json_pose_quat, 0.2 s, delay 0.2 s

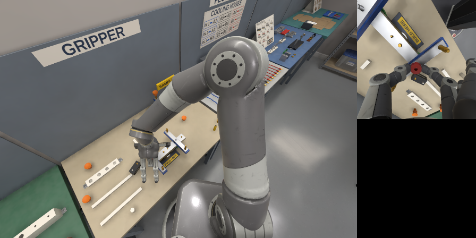R 278 355 982, 0 0 -100, -98 -18 0, 22, tips 0 -25 176, 30 120 161, 0 21 177, -30 120 161. Base. Camera 13 170 1725, 59 10 -80, 17 -99 0
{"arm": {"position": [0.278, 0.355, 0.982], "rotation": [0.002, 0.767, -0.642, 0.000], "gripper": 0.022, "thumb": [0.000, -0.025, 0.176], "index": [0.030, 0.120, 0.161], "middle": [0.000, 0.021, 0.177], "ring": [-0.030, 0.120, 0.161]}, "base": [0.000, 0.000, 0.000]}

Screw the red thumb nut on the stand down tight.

{"arm": {"position": [0.277, 0.355, 0.983], "rotation": [0.002, 0.417, -0.909, -0.001], "gripper": 0.007, "thumb": [0.000, -0.009, 0.170], "index": [0.030, 0.108, 0.170], "middle": [0.000, 0.000, 0.169], "ring": [-0.030, 0.108, 0.170]}}
